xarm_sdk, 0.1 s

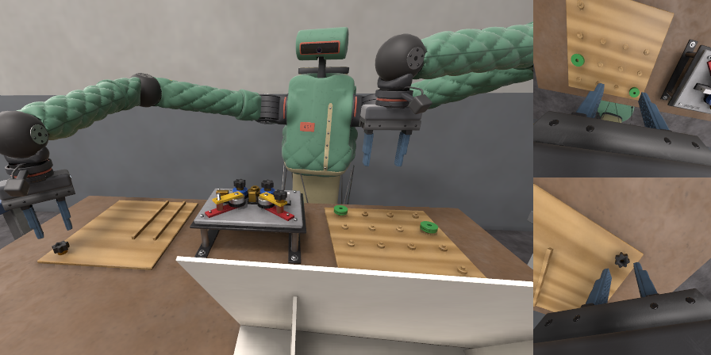R 950 -526 65, 0 0 -100, 80 -60 0, 39. L 708 170 189, 0 0 -100, 14 -99 0, 60. Camera 1300 44 376, -90 -22 -38, -23 97 -1
right.set_servo_cartesian([950.5, -525.6, 64.6, 179.9, 0.1, 53.3])
right.set_gripper_position(303)
left.set_servo_cartesian([707.7, 170.5, 189.2, -179.8, 0.0, 8.1])
left.set_gripper_position(461)

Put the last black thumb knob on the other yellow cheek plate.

right.set_servo_cartesian([950.3, -523.4, 65.5, 179.9, 0.1, 53.3])
left.set_servo_cartesian([707.5, 170.6, 189.2, -179.8, 0.0, 8.1])
